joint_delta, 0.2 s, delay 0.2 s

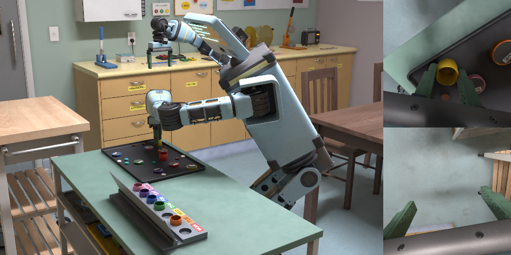R joints 156 49 -97 83 -70 111 -94, 524 -342 335, 1 0 -100, 76 65 1, 110. L joints 111 6 -85 85 78 -93 67, 501 -34 31, 1 1 -100, 18 98 1, 35. Torso joints 338. Base. Camera 223 1935 702, 6 -95 -29, -100 -6 0

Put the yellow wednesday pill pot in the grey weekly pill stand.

R498500499502500498501500 L538549532563544458512495 T502
